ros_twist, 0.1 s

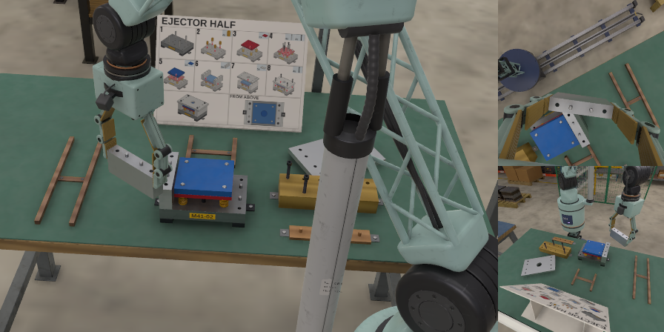R 467 566 182, 0 0 -100, 59 81 0, 140. Base. Camera -619 326 1069, 78 -1 -63, 3 -100 5

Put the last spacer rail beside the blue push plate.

twist: {linear: {x: 0.057, y: -0.159, z: 0.049}, angular: {x: 0.03, y: -0.01, z: -0.73}}
gripper: {position: 0.128}
cmd_vel: {linear: {x: 0.000, y: 0.000}, angular: {z: 0.00}}
